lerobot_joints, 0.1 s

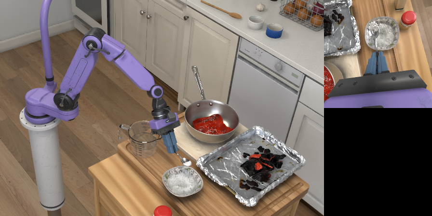R joints 19 -12 19 114 -47 28 -102, 537 -174 145, 37 -40 -84, -73 -68 0, 8. Camera 561 -1405 1324, -4 78 -63, 99 10 6
{"j1.pos": 19.2, "j2.pos": -11.6, "j3.pos": 19.0, "j4.pos": 114.4, "j5.pos": -46.8, "j6.pos": 28.1, "j7.pos": -102.0, "grip.pos": 8}

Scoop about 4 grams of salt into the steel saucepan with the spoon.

{"j1.pos": 15.3, "j2.pos": -12.7, "j3.pos": 20.1, "j4.pos": 109.5, "j5.pos": -41.5, "j6.pos": 35.2, "j7.pos": -101.5, "grip.pos": 0}
